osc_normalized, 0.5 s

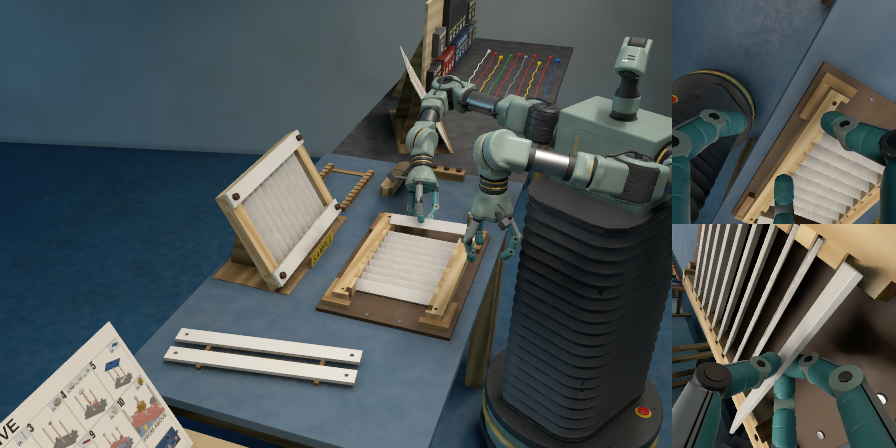R 402 -323 882, 50 55 -67, -63 -30 -72, 0, tips 0 -11 147, 6 4 146, -5 4 146. L 586 42 1031, 0 0 -100, 100 -4 0, 68, tips 0 42 147, 37 -21 146, -36 -21 146. Base. Camera 1714 896 1886, -55 -67 -50, -77 64 0

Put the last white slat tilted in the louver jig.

[0.021, 0.000, -0.042, -0.051, -0.029, 0.000, 0.77, 0.000, 0.000, 0.000, 0.000, 0.000, 0.000, 0.000, 0.000, 0.000, 0.000, 0.000, 0.000, 0.000, 0.000, 0.000, 0.04, 0.000, 0.000, 0.000, 0.000, 0.000, 0.000, 0.000, 0.000, 0.000, 0.000, 0.000, 0.000]
